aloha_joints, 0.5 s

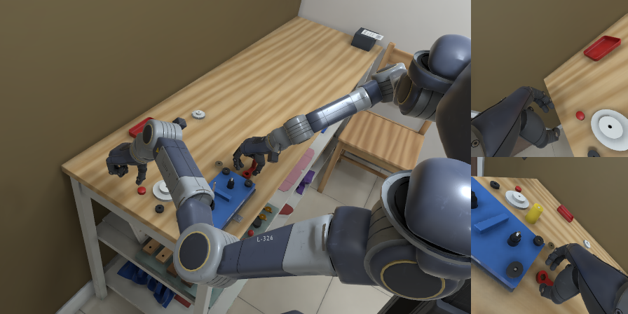R joints 74 63 -127 103 13 -46 69, 434 -259 32, -1 -4 -100, 100 0 -1, 36, tips 15 22 124, 23 76 125, 6 71 125, -10 40 63, -22 39 57. L joints 4 56 -59 52 23 -59 40, 663 21 106, 0 0 -100, -100 9 0, 39, tips 15 -20 124, 24 -73 125, 6 -74 125, -10 -40 66, -22 -39 59. Torso joints 661. Base. Camera 212 556 820, 24 -71 -66, -89 -43 15
[0.072, 0.976, -1.033, 0.900, 0.398, -1.021, 0.690, 0.40, 0.015, -0.020, 0.124, 0.024, -0.073, 0.125, 0.006, -0.074, 0.125, -0.010, -0.040, 0.066, -0.022, -0.039, 0.059, 1.288, 1.105, -2.215, 1.794, 0.224, -0.811, 1.198, 0.38, 0.015, 0.022, 0.124, 0.023, 0.076, 0.125, 0.006, 0.071, 0.125, -0.010, 0.040, 0.063, -0.022, 0.039, 0.057, 0.661, 0.000, 0.000, 0.000]

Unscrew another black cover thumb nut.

[0.071, 0.975, -1.033, 0.898, 0.398, -1.019, 0.690, 0.40, 0.015, -0.020, 0.124, 0.024, -0.073, 0.125, 0.006, -0.074, 0.126, -0.010, -0.040, 0.065, -0.021, -0.039, 0.059, 1.224, 0.963, -2.090, 1.972, 0.150, -1.306, 1.432, 0.36, 0.015, 0.022, 0.124, 0.023, 0.072, 0.125, 0.007, 0.071, 0.125, -0.010, 0.040, 0.066, -0.022, 0.039, 0.059, 0.662, 0.000, 0.000, 0.000]
